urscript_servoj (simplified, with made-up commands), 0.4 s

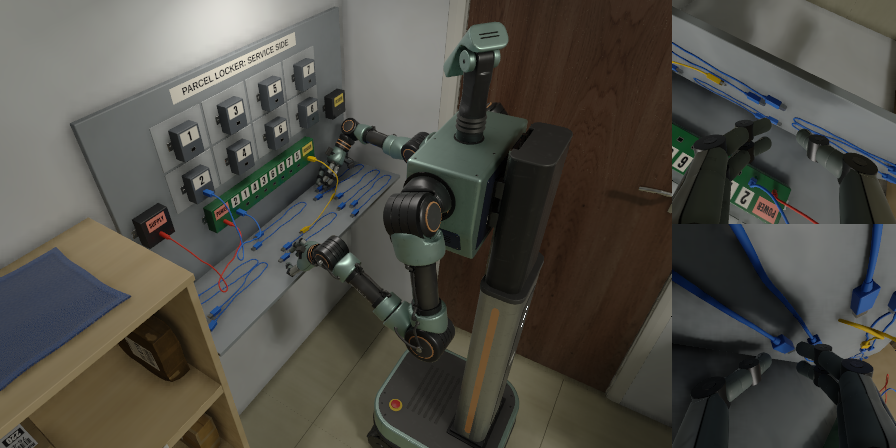R joints 47 15 42 56 -86 -154, 675 -223 848, 20 69 -69, -82 51 27, 26, tips 0 -22 145, 12 21 147, -12 21 146. L joints -20 6 137 14 -64 -68, 469 205 892, 78 -19 -60, -10 91 -41, 26, tips 0 22 145, 12 -22 147, -12 -21 146. Torso joints 681. Base. Camera -266 965 1849, 47 -63 -62, -83 -56 -5
right: servoj([0.8246, 0.2587, 0.7300, 0.9770, -1.5065, -2.6952])
right: rq_move(201)
right: set_thumb([0.000, -0.022, 0.145])
right: set_index([0.012, 0.021, 0.147])
right: set_middle([-0.012, 0.021, 0.146])
left: servoj([-0.3472, 0.1013, 2.3830, 0.2450, -1.1154, -1.1923])
left: rq_move(201)
left: set_thumb([0.000, 0.022, 0.145])
left: set_index([0.012, -0.022, 0.147])
left: set_middle([-0.012, -0.021, 0.146])
set_torso([0.681])
set_base([0.000, 0.000, 0.0000])

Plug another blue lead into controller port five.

right: servoj([0.8363, 0.2506, 0.6680, 0.9683, -1.4724, -2.7412])
right: rq_move(255)
right: set_thumb([0.000, 0.004, 0.134])
right: set_index([0.012, -0.001, 0.139])
right: set_middle([-0.012, 0.001, 0.139])
left: servoj([-0.3455, 0.1007, 2.3814, 0.2454, -1.1160, -1.1925])
left: set_index([0.012, -0.022, 0.146])
